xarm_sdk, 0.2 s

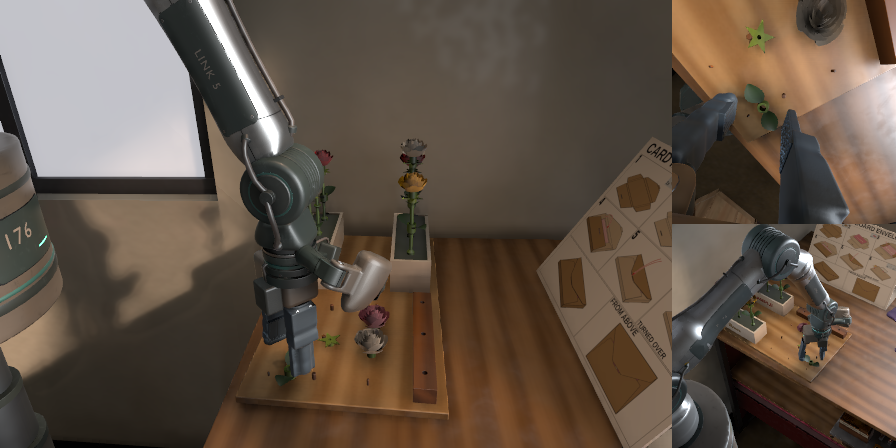R 585 -174 878, 1 0 -100, 55 -84 0, 57. Base. Camera 630 -675 1302, 2 91 -41, 100 -3 -4
arm.set_servo_cartesian([584.9, -173.7, 878.3, 179.9, -0.3, 33.1])
arm.set_gripper_position(538)
base.move(0.0, 0.0, 0.0)

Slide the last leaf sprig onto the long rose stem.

arm.set_servo_cartesian([583.9, -173.5, 871.0, 180.0, 0.2, 32.6])
base.move(0.1, 0.0, 0.0)
